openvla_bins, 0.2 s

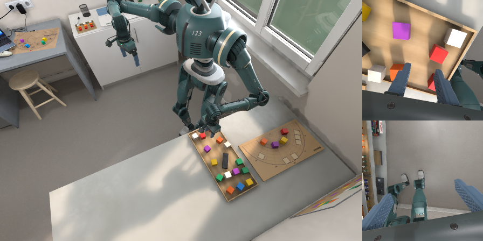R -285 -348 1072, 3 55 83, -71 -57 40, 110. L 165 72 1103, 4 55 84, -55 -69 48, 42. Base. Camera 1050, -3 -55 -83

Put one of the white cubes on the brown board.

128 128 128 128 128 128 255 96 129 136 127 132 133 97 128 128 128
